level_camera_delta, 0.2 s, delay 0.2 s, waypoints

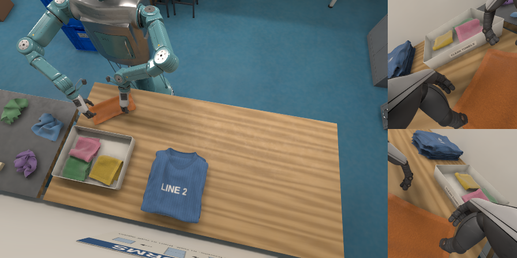R -613 1107 566, 13 95 26, 24 23 -94, 41, tips 15 19 124, 21 75 125, 4 75 126. L -427 1128 611, -16 96 24, -4 -25 97, 61, tips 15 -10 125, 21 -85 125, 5 -87 125. Base. Camera 1982, -1 93 37, 100 1 0

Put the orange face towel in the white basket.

R497498532493517499502t500499500i500501500m500501500 L494485484494531505498t500499500i500501500m500504500 B500500500
